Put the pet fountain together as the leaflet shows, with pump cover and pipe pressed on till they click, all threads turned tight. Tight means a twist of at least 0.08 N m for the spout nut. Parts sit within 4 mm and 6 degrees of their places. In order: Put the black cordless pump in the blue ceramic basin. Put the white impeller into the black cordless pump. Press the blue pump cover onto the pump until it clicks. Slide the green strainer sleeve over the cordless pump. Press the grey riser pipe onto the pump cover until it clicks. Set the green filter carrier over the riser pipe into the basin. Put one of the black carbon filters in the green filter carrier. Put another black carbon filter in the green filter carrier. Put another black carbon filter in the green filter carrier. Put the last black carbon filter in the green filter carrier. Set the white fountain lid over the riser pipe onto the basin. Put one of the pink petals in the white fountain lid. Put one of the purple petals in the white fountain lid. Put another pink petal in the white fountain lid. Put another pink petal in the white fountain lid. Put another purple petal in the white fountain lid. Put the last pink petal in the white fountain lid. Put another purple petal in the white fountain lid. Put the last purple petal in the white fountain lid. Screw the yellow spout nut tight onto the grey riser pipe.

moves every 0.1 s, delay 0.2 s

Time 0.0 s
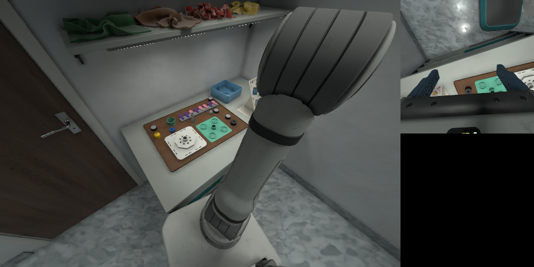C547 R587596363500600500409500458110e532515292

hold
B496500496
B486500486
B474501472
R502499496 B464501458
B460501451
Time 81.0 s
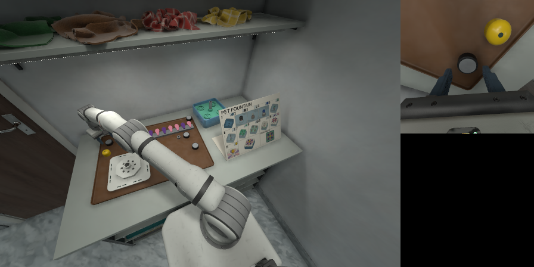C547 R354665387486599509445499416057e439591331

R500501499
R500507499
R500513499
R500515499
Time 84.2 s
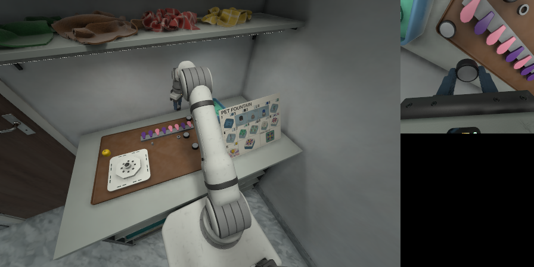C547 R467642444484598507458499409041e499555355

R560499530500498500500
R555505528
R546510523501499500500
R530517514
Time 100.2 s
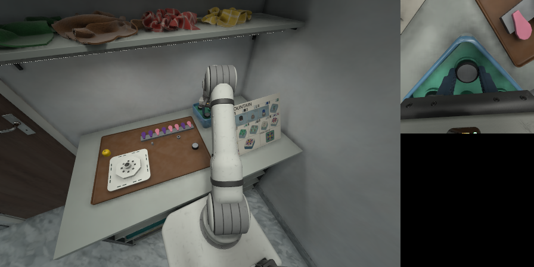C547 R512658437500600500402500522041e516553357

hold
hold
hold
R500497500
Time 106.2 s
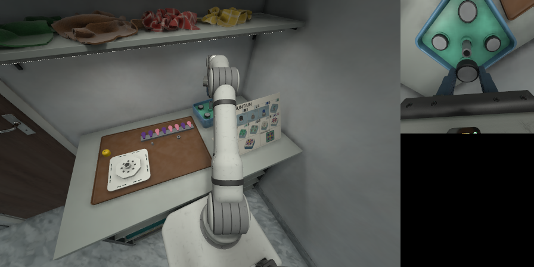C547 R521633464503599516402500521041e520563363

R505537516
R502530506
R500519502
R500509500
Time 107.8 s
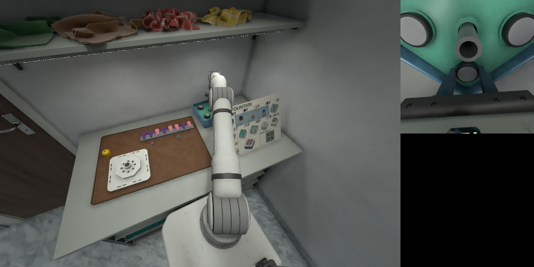C547 R524657472504598517403500523041e521580371

hold
R500509500
hold
hold
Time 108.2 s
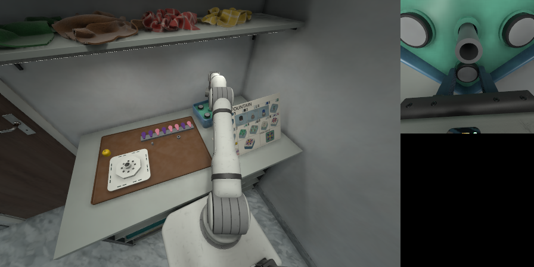C547 R524658472504598518403500523041e521579371

R500504500
R500500500499500500516
R500499500
hold
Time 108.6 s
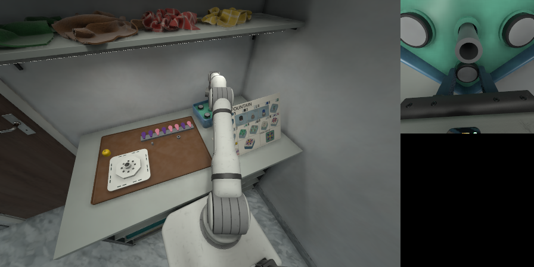C547 R524658472504598517403500523041e521580371

hold
hold
hold
R500497499
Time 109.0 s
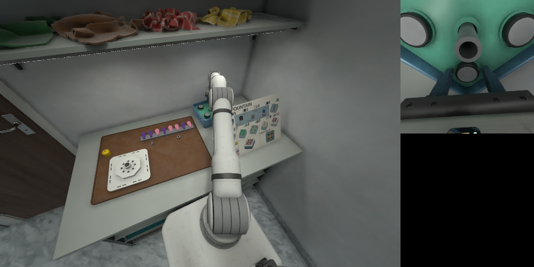C547 R524657472504599517403500523057e521580371

R500488499
R499475499
R495462496499499500500
R490456489499498500491
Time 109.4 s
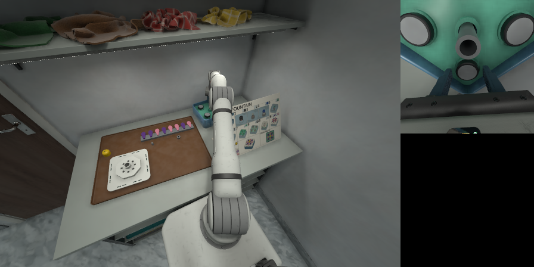C547 R524655471504599517403500523057e521579370

R478461477499497500500
R467470465499496500500
R458481457498495500500
R455489453498494500500
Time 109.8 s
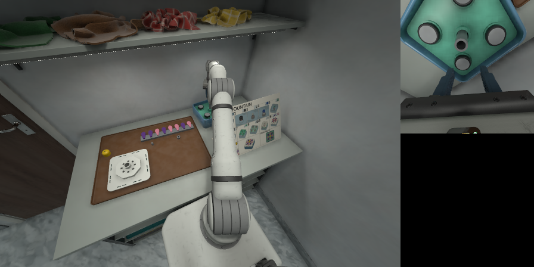C547 R517639465503599516402500519048e519568366

R454495451498494501500
R453497450498493501500
R453500450497493500500
R453502451497494500500
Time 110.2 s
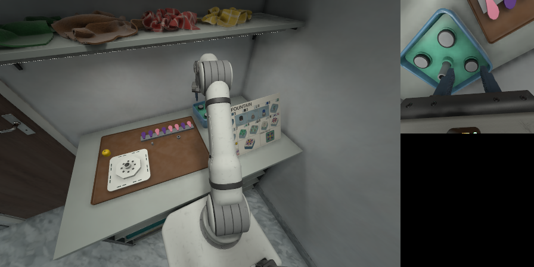C547 R499634446502599514401500511048e511548352

R453503451497494500500
R454503451498494501500
R454504451498494501500
R454504451497494500500
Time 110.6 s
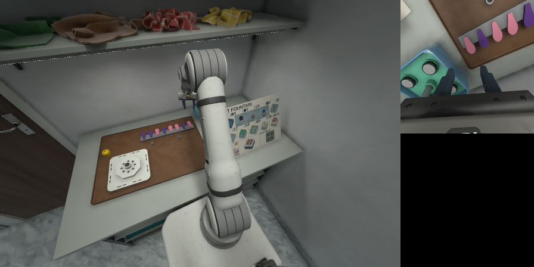C547 R478635423501599511400500501048e502536337

R453505451497493500500
R453506451497493500500
R454506451498494500500
R454506452498494500500
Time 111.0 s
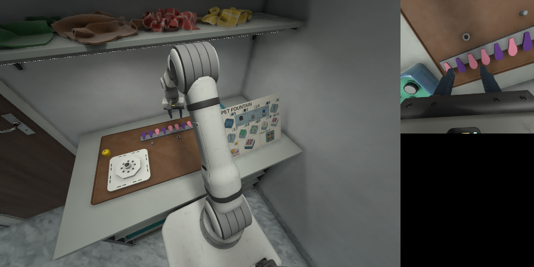C547 R461637406500600508400500493048e497532330

R454507452498494501500
R453508451497494501500
R454508451497494500500
R454508451498493500500
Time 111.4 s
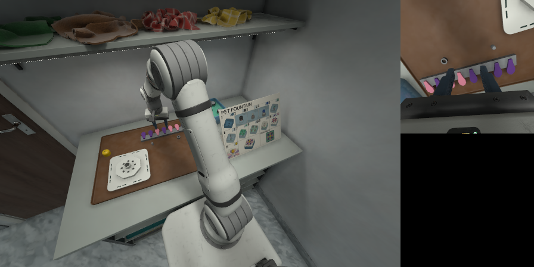C547 R440640383499600505401500483048e487529319

R454509451498493500500
R454510451498494500500
R454513452497494500500
R455515453497494500500
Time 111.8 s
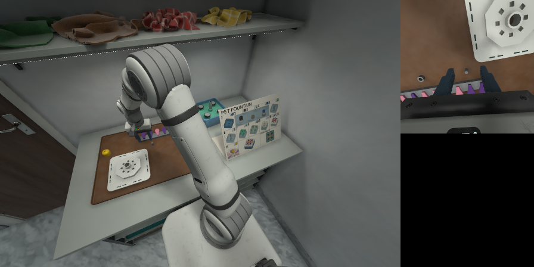C547 R421644363500600503403501474048e478530313

R460518458498494500500
R466522464499495500500
R478524477
R489523488499499501500
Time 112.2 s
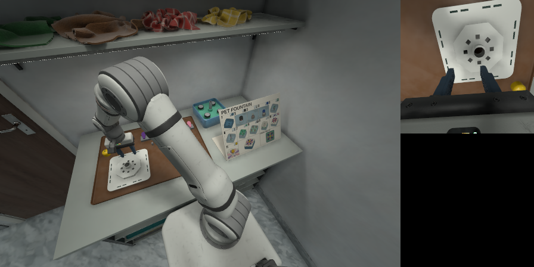C547 R407650347501600500406501467048e470533309

R497516496
R499509499
hold
hold
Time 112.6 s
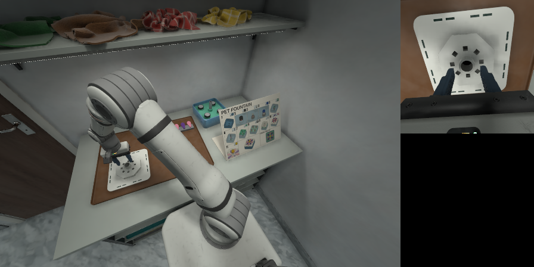C547 R402658342500600499406500466048e463537309

R501500501
hold
hold
hold
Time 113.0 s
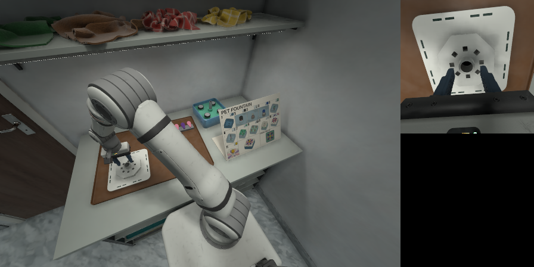C547 R402659343500600499406500466048e463538309

R501505499
R501511499
R501516499
R500516500
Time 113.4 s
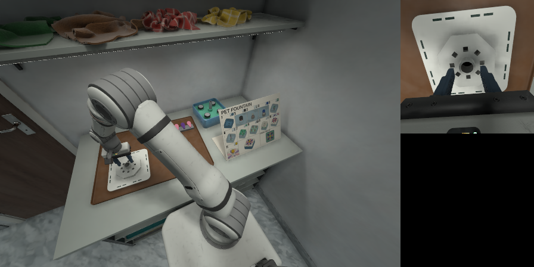C547 R402661342500600499406500466048e462539309

R500514500
R500510500500500500460
R501505500500500500460
R500501500500500500460
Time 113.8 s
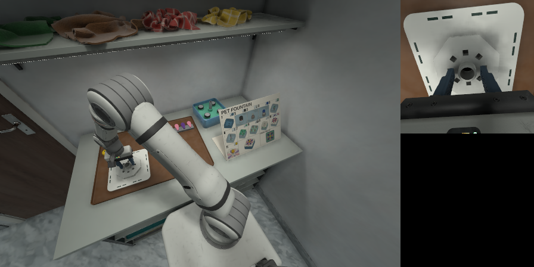C547 R402666342500600499406500466048e460541311

hold
R500500500500500500460
hold
R500498500
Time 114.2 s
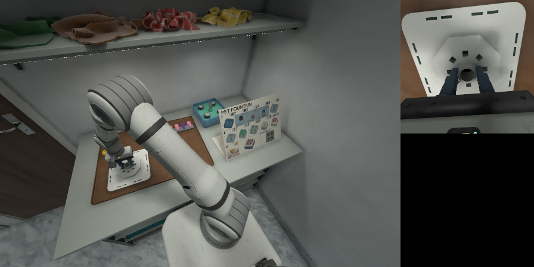C547 R402667342500600499406500466034e459542311

R501488501
R505475504
R516466515500499500500
R527463528
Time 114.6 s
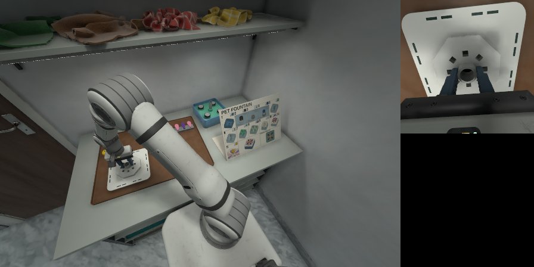C547 R403664343500600499406500466033e460541311

R538467539500499500500
R544471545500498500500
R547476547
R547478548500498499500
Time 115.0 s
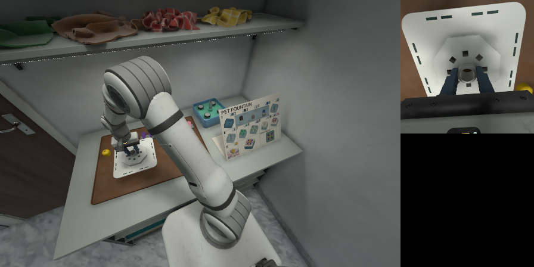C547 R414651355500600499407499464033e471534312

R548479549501498499500
R548479549501498499500
R548480549501498500500
R548482549500498500500
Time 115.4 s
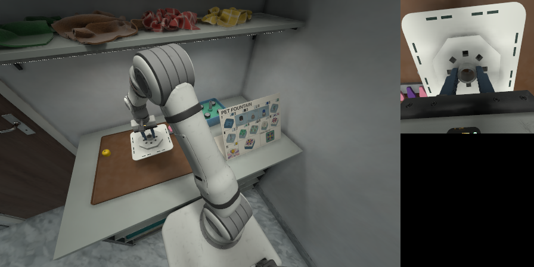C547 R436641377500600499408500461033e485529319

R548482550
R548482549500499499500
R548483549501498499500
R548484549501498500500
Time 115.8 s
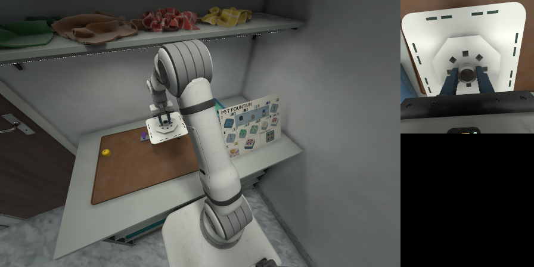C547 R453635394500600499409499459033e492529324

R549484550500498500500
R548485549500498500500
R545488546
R540493540501499499500
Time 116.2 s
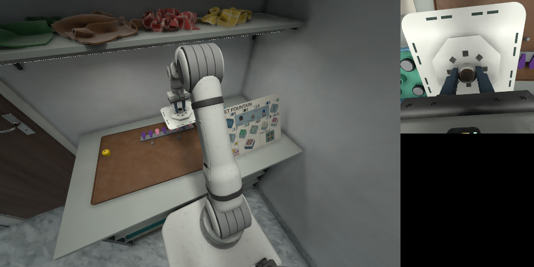C547 R475628417500600499410499456033e502534335

R530500530501499499500
R519507519
R508508509
R502506503
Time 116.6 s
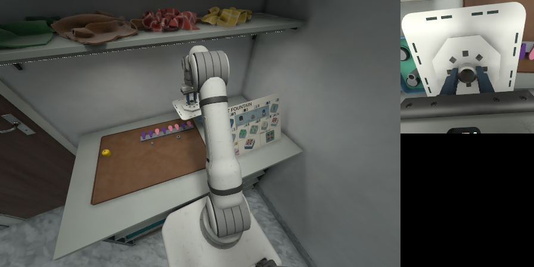C547 R487627430500600499411500455033e506539342

hold
R500501499
hold
hold
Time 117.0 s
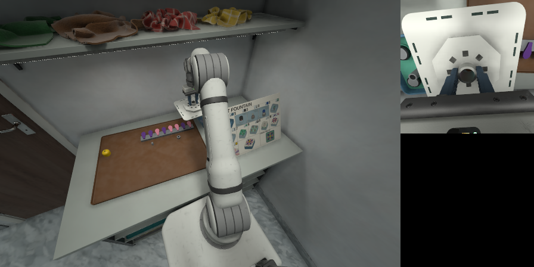C547 R489629431500600500411500455033e507541345

R508499506
R517499513
R528500522
R534500527
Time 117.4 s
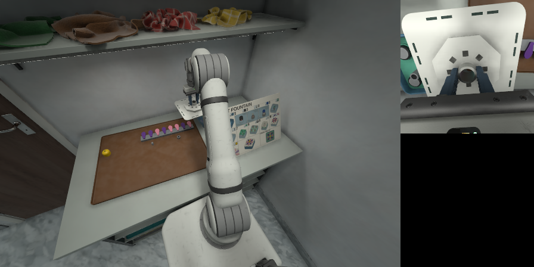C547 R491629433500600500411500455033e507542346

R538500529
R539501530
R537502529
R533503526500499500500
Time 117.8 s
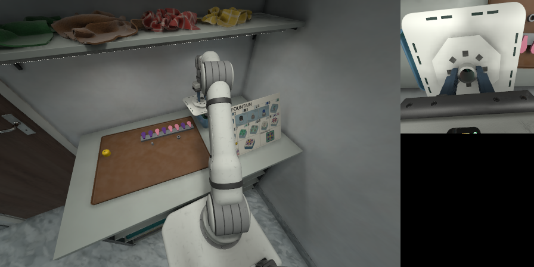C547 R505630444500600499411500455033e512549353

R525503520
R516503513
R508505506
R503509501
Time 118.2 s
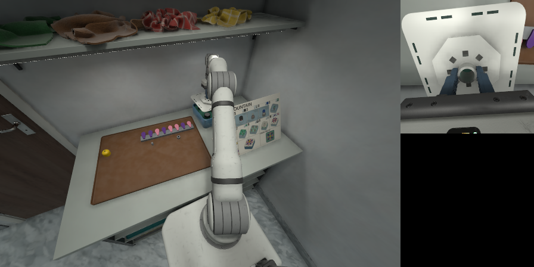C547 R517631454500600499411499454033e518560361

R500512500
R500515499
R499522500
R500528499
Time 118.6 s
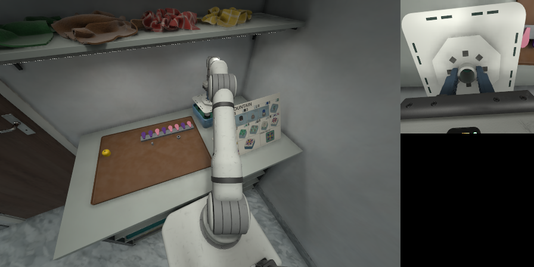C547 R518636455500600499411500454033e519563363

R500525499
R500517500
R500511499
R500509499
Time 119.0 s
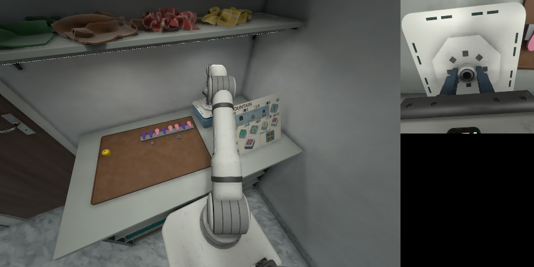C547 R518646454500600499411500454033e519565364

R500505500
hold
hold
R500501500500500500515
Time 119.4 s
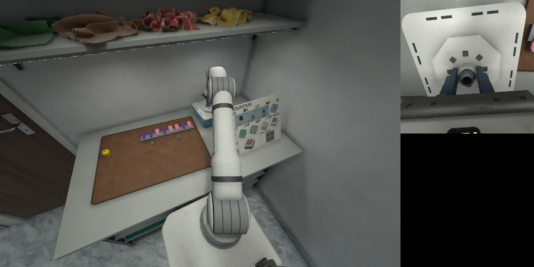C547 R518649455500600499411499454033e519566365

hold
hold
hold
R500498500
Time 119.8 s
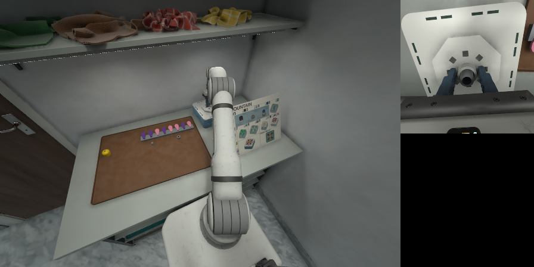C547 R518649455500600499411499454046e519567365

R500487500
R500474499
R497465498
R493467495500501500500
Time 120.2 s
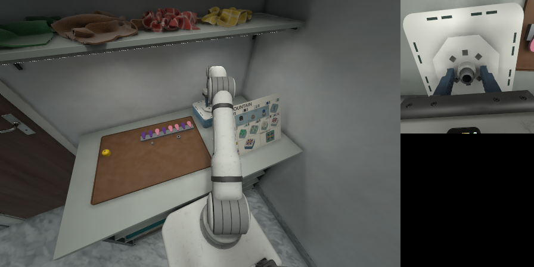C547 R518645455500600499411499454048e519565364

R481480489500502500500
R470496481500503500487
R458513473500504500500
R451524469500505500500
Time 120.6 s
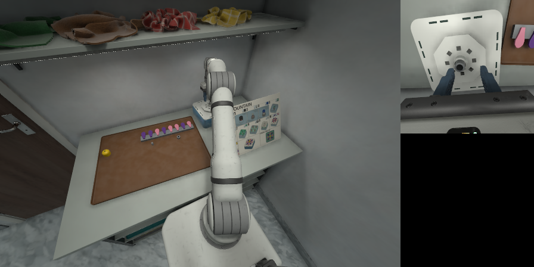C547 R513636451500600499410499456048e518560361

R448531467500505500500
R449534468500505500500
R454537471500504500500
R462538476500503500500
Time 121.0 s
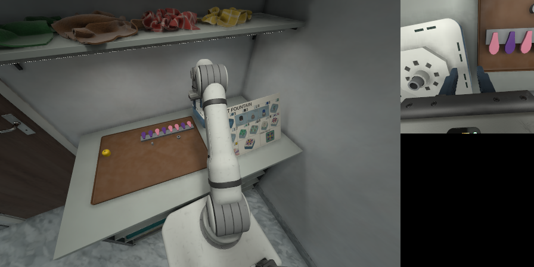C547 R493646439500600500408500462035e509552355

R475535484
R488529492499501501500
R497519497
R500511499
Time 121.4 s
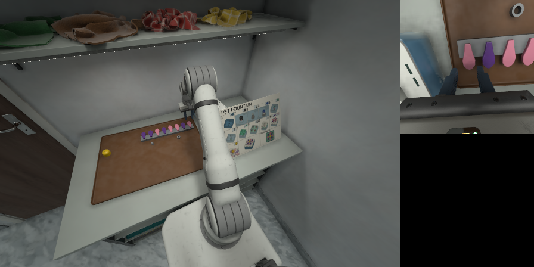C547 R480661430501600500406500465035e500552354

R500504500
R500501500
hold
hold
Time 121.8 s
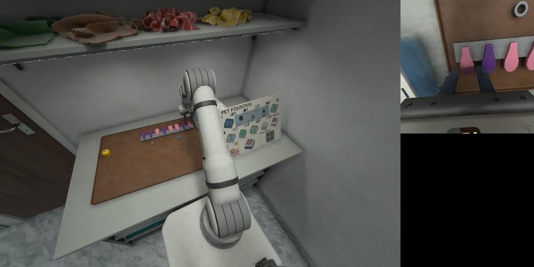C547 R479665430500600499406499466035e500555355

hold
hold
R500505499
R500511499
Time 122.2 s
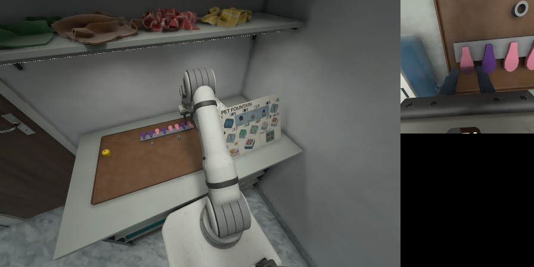C547 R479665430500600499406499466035e500555355

R500513499
R500511500501500500465
hold
R500502500
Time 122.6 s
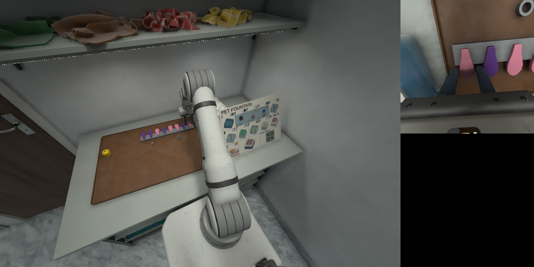C547 R479669430500600499406499466035e499557356

hold
hold
hold
R500498500
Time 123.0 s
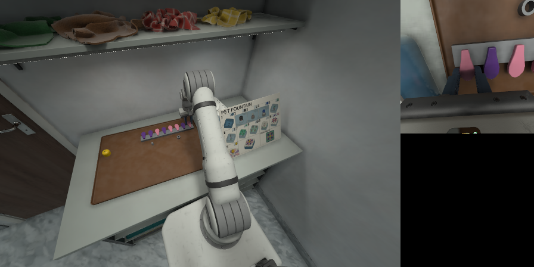C547 R479670430500600500406500466027e499557357

R501488500500501500500
R502476500500503500500
R506469501500511500500
R511470502499520500500
